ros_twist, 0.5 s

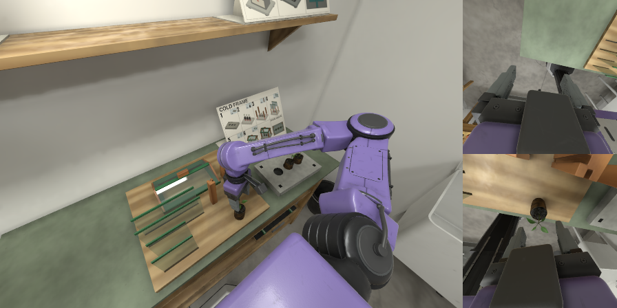R 330 -250 155, -13 -5 -99, 37 -93 0, 63. L 400 441 380, 0 0 -100, 0 -100 0, 94. Base. Head -37 46. Camera 115 -48 685, 56 -42 -72, -60 -80 0

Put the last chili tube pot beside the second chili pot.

right_twist: {linear: {x: 0.001, y: 0.001, z: -0.143}, angular: {x: 0.00, y: 0.01, z: 0.00}}
right_gripper: {position: 0.063}
left_twist: {linear: {x: 0.000, y: 0.000, z: 0.000}, angular: {x: 0.00, y: 0.00, z: 0.00}}
left_gripper: {position: 0.094}
cmd_vel: {linear: {x: 0.000, y: 0.000}, angular: {z: 0.000}}
head: {pan: 0.00, tilt: 0.00}
